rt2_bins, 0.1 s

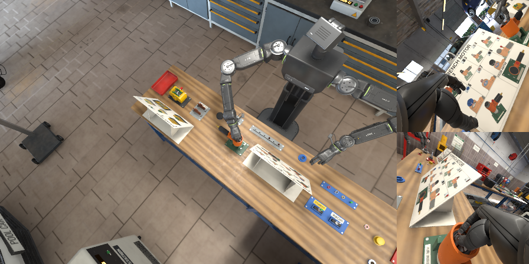R 551 -110 160, -10 21 -97, 66 75 9, 0, tips 12 30 105, 14 45 106, 6 38 54, -9 35 48, -18 35 44. L 413 346 218, 34 0 -94, -87 37 -31, 58, tips 12 -4 105, 20 -74 106, 5 -75 106, -8 -34 56, -18 -33 50. Base. Camera 996 97 1548, -20 -31 -93, -64 76 -12

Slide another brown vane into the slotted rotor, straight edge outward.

0 128 128 128 128 128 128 234 128 126 128 128 131 128 128 128 130 128 128 130 128 128 130 128 128 128 128 128 128 71 128 128 128 128 128 128 128 128 128 128 128 128 128 128 128 128 128 128
